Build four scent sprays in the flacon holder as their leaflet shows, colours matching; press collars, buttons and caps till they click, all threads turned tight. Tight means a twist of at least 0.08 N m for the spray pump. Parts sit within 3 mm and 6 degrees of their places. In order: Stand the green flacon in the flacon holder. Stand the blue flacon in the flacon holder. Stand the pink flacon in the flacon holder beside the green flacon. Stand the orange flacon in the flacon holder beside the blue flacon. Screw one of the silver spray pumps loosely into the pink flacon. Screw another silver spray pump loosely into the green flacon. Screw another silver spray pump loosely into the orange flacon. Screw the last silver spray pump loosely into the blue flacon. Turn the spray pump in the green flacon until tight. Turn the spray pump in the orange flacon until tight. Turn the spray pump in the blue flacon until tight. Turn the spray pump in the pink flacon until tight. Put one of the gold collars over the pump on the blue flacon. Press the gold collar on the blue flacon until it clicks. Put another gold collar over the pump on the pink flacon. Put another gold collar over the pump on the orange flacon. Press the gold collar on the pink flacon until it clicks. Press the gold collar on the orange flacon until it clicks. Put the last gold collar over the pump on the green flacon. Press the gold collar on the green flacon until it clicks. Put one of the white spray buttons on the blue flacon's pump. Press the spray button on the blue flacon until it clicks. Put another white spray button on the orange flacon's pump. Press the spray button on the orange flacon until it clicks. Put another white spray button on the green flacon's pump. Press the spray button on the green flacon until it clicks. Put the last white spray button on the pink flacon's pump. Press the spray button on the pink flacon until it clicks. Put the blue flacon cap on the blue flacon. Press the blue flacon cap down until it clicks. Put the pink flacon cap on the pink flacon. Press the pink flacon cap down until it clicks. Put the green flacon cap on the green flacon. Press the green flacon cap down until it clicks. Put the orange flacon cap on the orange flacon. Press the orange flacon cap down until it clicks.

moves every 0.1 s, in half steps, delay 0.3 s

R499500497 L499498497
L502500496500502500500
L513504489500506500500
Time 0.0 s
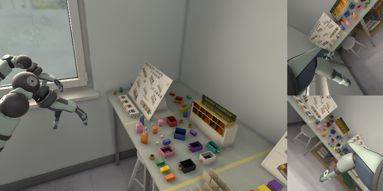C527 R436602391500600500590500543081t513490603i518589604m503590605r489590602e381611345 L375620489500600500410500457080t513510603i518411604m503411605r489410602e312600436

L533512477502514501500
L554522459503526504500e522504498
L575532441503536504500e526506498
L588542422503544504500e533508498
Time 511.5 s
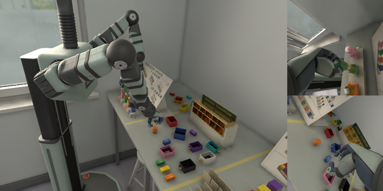C527 R517645448500600500577501564012t514522591i514557591m506537563r492534556e483540394 L471641556500600500593500464022t512477604i520441605m505443605r492465547e480528549

L500522500
L500528498
L500528498
L500528498
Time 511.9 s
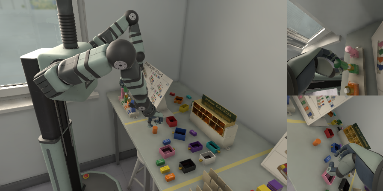C527 R517645448500600500577501564012t514522591i514557591m506537563r492534556e483540394 L471643556500600499593500464022t512477604i520441605m505443605r492465547e482530550

L500526498
L498526498
L496524498
L498514500t502485496r500499500
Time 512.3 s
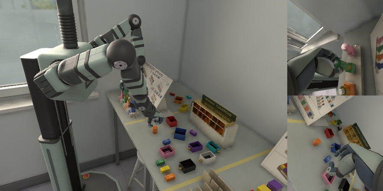C527 R517645448500600500577501564012t514522591i514557591m506537563r492534556e483540394 L472649556500600500593500464022t513477604i520441605m505443605r492465547e486536550

hold
L498500498
hold
hold
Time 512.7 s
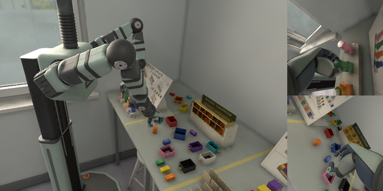C527 R517645448500600500577501564012t514522591i514557591m506537563r492534556e483540394 L472653556500600500593500464022t513477604i520441605m505443605r492465547e488539550

Lt501492498i499504499m500503499
L498498498t499500500i500501500m500501500
Lt500501500i500499500m500499500
L498496500
L498486500t500500499i500499500m500499500
L498474498t500501500i500499500m500499500e486482505
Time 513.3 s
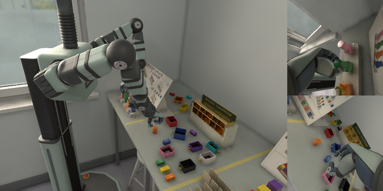C527 R517645448500600500577501564012t514522591i514557591m506537563r492534556e483540394 L472653556500600500593500464024t513479604i520441605m505443605r492464547e487539550

L498472498t500503500i500496500m500496500
L498478500t500503500i500497500
L496486500t500503500r500501502
Lr500501504
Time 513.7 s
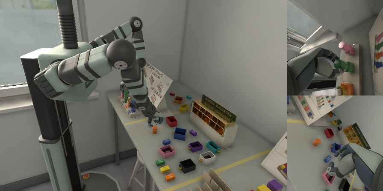C527 R517645448499600500577501564012t514522591i514557591m506537563r492534556e483540394 L472651556500600500593500464027t513480604i520440605m505441605r492464547e486536550

Li500501500r500502505
Lr500501505
Lt500498500m500502500r500501505
L498500498t500495500i500504500m500505500
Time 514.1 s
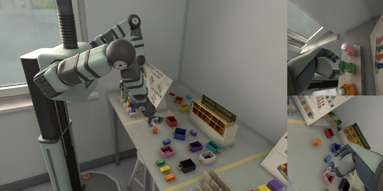C527 R517645448500600500577501564012t514522591i514557591m506537563r492534556e483540394 L472648556500600500593500464033t513483604i520437605m505438605r492465550e484534551

Lt500492500i500508500m500508500
L498502498t500490500i500510500m500510500
Lt500492500i500510500m500505500
L498500500t500497500i500505500m500505500
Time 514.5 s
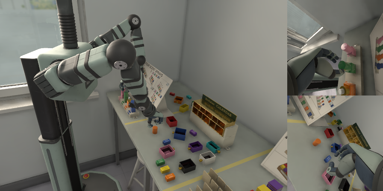C527 R517645448500600500577501564012t514522591i514557591m506537563r492534556e483540394 L472648556500600500593500464027t513480604i520440605m505441605r492466555e484534551

L498500500t500499500m500501500
Lt500497499i499502499m500504499r500500499
L498500498t500500501i500501500m500502500r499500500
L498500498t500499500m500501500r499500500
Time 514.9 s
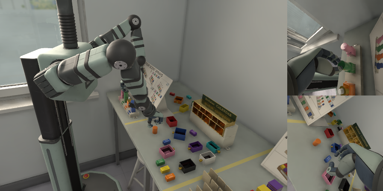C527 R517645448500600500577501564012t514522591i514557591m506537563r492534556e483540394 L472648556500600500593500464010t513472604i520450605m505449605r492466556e484534551

L498502498t501493498i500503499m500503499r500500499
L498506498t500498500i500501500m500501500r501500500
L498512498t500501500m500499500
L498514498i500499501
L498516498t499503501i500498501
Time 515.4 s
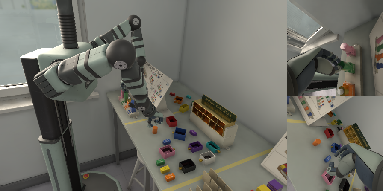C527 R517645448500600500577501564012t514522591i514557591m506537563r492534556e483540394 L472649556500600500593500464003t513468604i520452605m505452605r491466555e485535551

L500520498t499503501m500498501
L500522498i500497501
L500526498t499504501i500496501
hold
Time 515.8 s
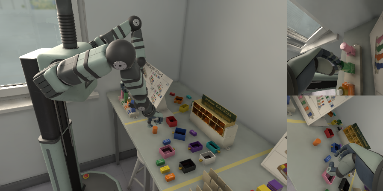C527 R517645448500600500577500564012t514522591i514557591m506537563r492534556e483540394 L471650556500600501593500464003t513469604i520453605m505452605r492466555e486536551

L500528498t499505502i501495502
Lt500499500i500499500m500501500
Lt501492498i499503499m500504499r500500498
Lt501486495i499506498m500507497
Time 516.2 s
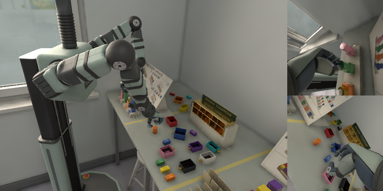C527 R517645447500600500577500564012t514522591i514557591m506537563r492534556e483540394 L471650556500600501593500464003t513468603i520453604m505451604r492466555e486536551

L500524498t501487495r500500498
L500512498t501493497i499503499m500499499
L506496496t500508502i500493502m500492502r500500501
L504492496t499515503i501489502m500488503r500500502
L498488498t499514503i501489502
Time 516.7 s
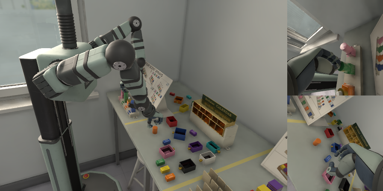C527 R517645448500600500577500564012t514522591i514557591m506537563r492534556e483540394 L471650557500600501593501464000t513462601i519455603m505456602r492466553e486537551

L496484498i500494500m500494501
L496484498i500498500
L496490498
hold
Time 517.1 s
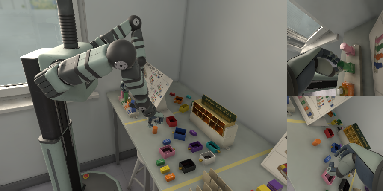C527 R517645448499600500577501564012t514522591i514557591m506537563r492534556e483540394 L472648556500600500593500464020t512476604i520444605m505444605r492466555e484534551

hold
hold
hold
R495496480 L496480500t500503500i500497500m500497500
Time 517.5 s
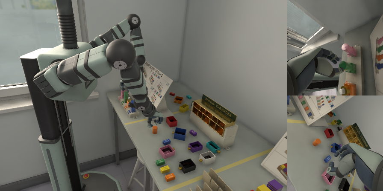C527 R517645448500600500577501564012t514522591i514557591m506537563r492534556e483540394 L472647556500600500593500464021t512478605i520444605m505443605r492466555e484533551

R492492460 L496462500t500507500i500493500m500494500
R491488440 L498452496t500509500i500491500m500492500
R490488428 L502454494500504500500i500494500
R490490434 L517472487492518496500
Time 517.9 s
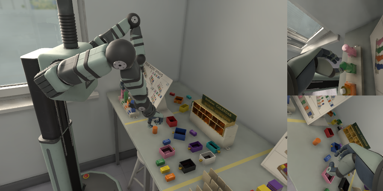C527 R517645446500600500577501564012t514522591i514557591m506537563r492534556e482539393 L472645557500600500593500464024t512479605i520442605m505442605r492466555e483532551

R493492450 L535492478484534493500
R497494474 L552502469477550489500
L562504463475560485500
R498500498 L564500456475564485500
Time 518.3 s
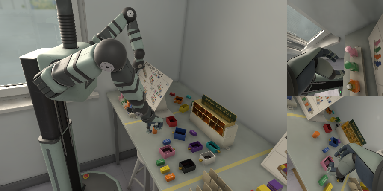C527 R515643433500600500577500564012t514522591i514557591m506537563r492534556e477537382 L474637554502600495590496456039t512487605i520435605m505435605r492466555e478525549

L559496451477566487500
L557494447479568487500
L555492443481570487500
L553490441483570487500
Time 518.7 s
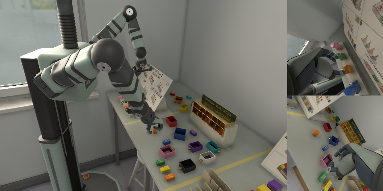C527 R515642431500600500577500564012t514522591i514557591m506537563r492534556e475537379 L489637544504597474558477422039t512487605i520435605m505435605r492466555e478521543

L549488441485568487500
L547486439487570487500
L543484438491570486500e499492482
L539482436493570484500
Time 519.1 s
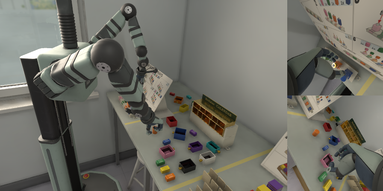C527 R515642431500600500577500564012t514522591i514557591m506537563r492534556e475537379 L501635532497593462510463408039t512487605i520435605m505435605r492466555e478519537

L535482436495570484500
L532480432497572484500
L528480432499570484500
L524480433501570484500
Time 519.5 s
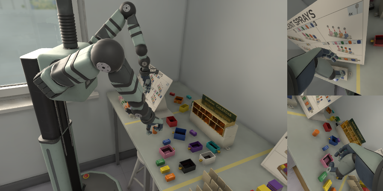C527 R515642431500600500577500564012t514522591i514557591m506537563r492534556e475537379 L509632518486591462460460418039t512487605i520435605m505435605r492466555e477517533

L522478433503570484500
L520478431505570482500
L516478431507568480500
L512478429509568477500
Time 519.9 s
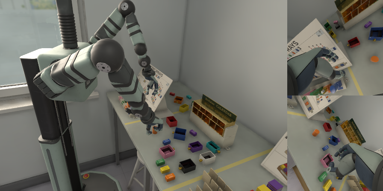C527 R515642431500600500577500564012t514522591i514557591m506537563r492534556e475537379 L515628504480594472420467449039t512487605i520435605m505435605r492466555e476514527

L510476429509568477500
L506476432511566475500
L504476434511562475500
L501480442511554477500
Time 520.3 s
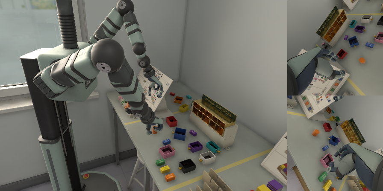C527 R515642430500600500577500564012t514522591i514557591m506537563r492534556e475537379 L519623490484598487402483493039t512487605i520435605m505435605r492466555e475513521

L499488452509544481500
L498512472505526488500
L497538490
L498566500
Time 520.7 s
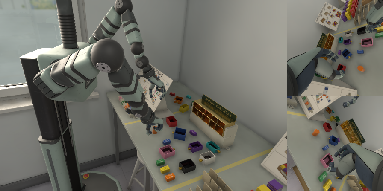C527 R515642430500600500577500564012t514522591i514557591m506537563r492534556e475537379 L520619478498600499405498532039t512487605i520435605m505435605r492466555e474512516

L498584502
L498598502
L498604502
L496606502
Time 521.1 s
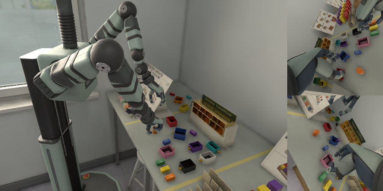C527 R515642430500600500577500564012t514522591i514557591m506537563r492534556e475537379 L521632476500600500407500536039t512487605i520435605m505435605r492466555e483520511

L496598500
L496578500
L498554500
L498528502
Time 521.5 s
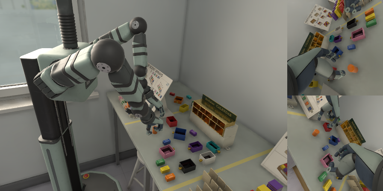C527 R515642430500600500577500564012t514522591i514557591m506537563r492534556e475537379 L521654476500600500407500536039t512487605i520435605m505435605r492466555e495538506

hold
hold
hold
hold
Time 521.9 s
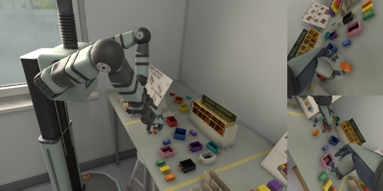C527 R515642430500600500577500564012t514522591i514557591m506537563r492534556e475537379 L520661476500600500407500536039t512487605i520435605m505435605r492466555e498545505

hold
hold
R500498502 L498498502
hold
L498498502
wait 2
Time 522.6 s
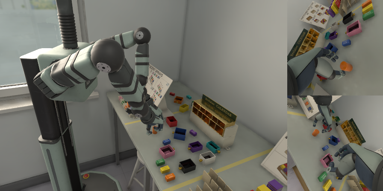C527 R515642430500600500577500564012t514522591i514557591m506537563r492534556e475537379 L520661477500600500407500536039t512487605i520435605m505435605r492466555e498545505

L500514500
L500530498e512532503
L500536498
L500530500
L498518500
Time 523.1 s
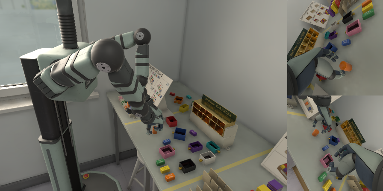C527 R515642431500600500577500564012t514522591i514557591m506537563r492534556e475537380 L521664476500600500407500536039t512487605i520435605m505435605r492466555e499548505

hold
hold
hold
L498500502t500497500i500502500m500502500
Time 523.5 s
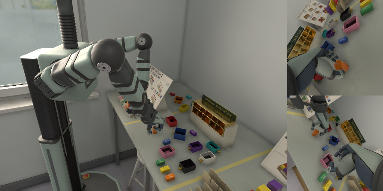C527 R515642431500600500577500564012t514522591i514557591m506537563r492534556e475537380 L521669476500600500407500536039t512487605i520435605m505435605r492466555e500553505

Lt500494500i500505500m500505500
Lm500505500
Lt500495500i500505500m500505500
Lt500496500i500505500m500505500
Lt501496499i500502499m500502499
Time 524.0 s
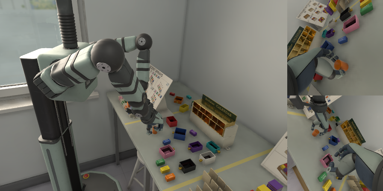C527 R515642431500600500577500564012t514522591i514557591m506537563r492534556e475537380 L521669476500600500407500536033t512483605i520438605m505438605r492466555e500553505

Lt501489497i499505499m500504498r500500498
L498496500t502483495i499507498m500506497
L498478500i499508498m500507498r500500497
L498454502i499509498
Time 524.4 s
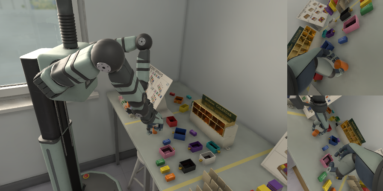C527 R515642431500600500577500564012t514522591i514557591m506537563r492534556e475537380 L521669476500600500407500536025t513480604i520441605m505442605r492466555e500553505

L496426504t500491498i499506499m500505499r500500498
L492406508500502500500r500500498
L483400523500504500500r500500498
L472406542500512500500r500500498
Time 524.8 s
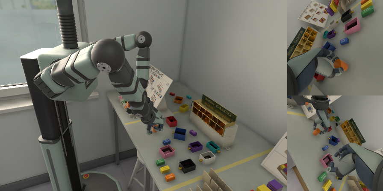C527 R515642431500600500577500564012t514522591i514557591m506537563r492534556e475537380 L521663476500600500407500535023t513478604i520441605m505443605r492466552e497545506

L463430556500534502500e459432584
L458452566500556502500t501488497i499507498m500506498r500499498e464456604
L452472579500566500500t501486496i499508498e469482624
L445484589498570500500t502485496m499507498e465500636
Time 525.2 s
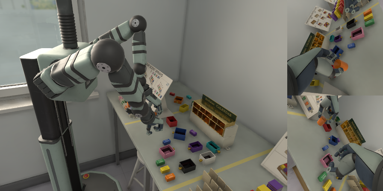C527 R515642430500600500577500564012t514522591i514557591m506537563r492534556e475537379 L517643482500600500409500542023t512478604i520441605m505443605r492466549e488526518

L439494593498570500500r499499499
L437498594500568500500
L435500594500568500500
L437498594500568500500
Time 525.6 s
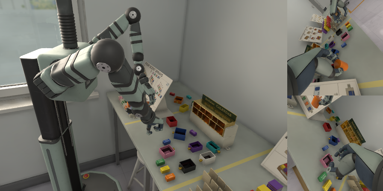C527 R515642431500600500577500564012t514522591i514557591m506537563r492534556e475537379 L506638499499600500438500579023t512478604i520442605m505443605r492465548e480525544

L439498593502568500500
L437500596502568500500
L437502596502568500500
L441502591502564500500
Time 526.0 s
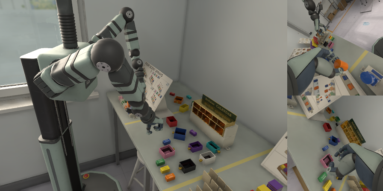C527 R515642431500600500577500564012t514522591i514557591m506537563r492534556e475537379 L493637518500600499482501598022t513478604i520442605m505443605r491465547e472524556

L456514569504548500500
L474526539502528500500
L489522517502514502500t500488497i500507499m501505499r500499500
L496508504t500490498i500506499m501503499
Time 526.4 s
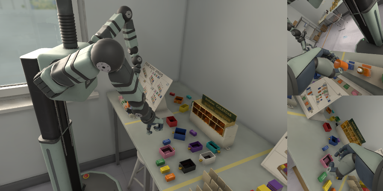C527 R515642431500600500577500564012t514522591i514557591m506537563r492534556e475537380 L482638535500600499523501597022t513478604i520442605m505443605r491465547e472523555

L498500498502500500500
hold
hold
hold
